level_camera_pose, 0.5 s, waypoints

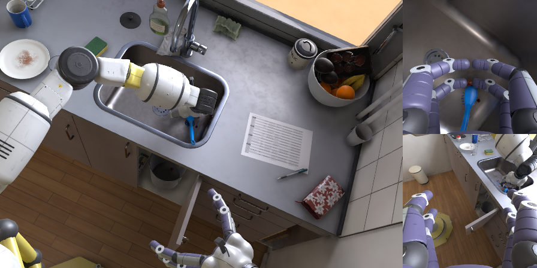R 138 1082 177, -54 56 62, 73 -4 68, 202, tips 29 -117 235, 29 116 235, -29 116 235, -29 -116 235. L 167 1454 786, -10 91 41, 97 0 24, 3, tips 29 16 208, 29 -13 207, -29 -19 210, -29 19 210. Camera 2117, 15 90 40, 99 -16 0
R534771294446556562573496568202t500500500i500500500m500500500r500500500 L542863447490591541597500524003t500500500i500500500m500500500r500500500

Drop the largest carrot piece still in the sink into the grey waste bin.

L541851446494592539598497520003m500506498r500494497
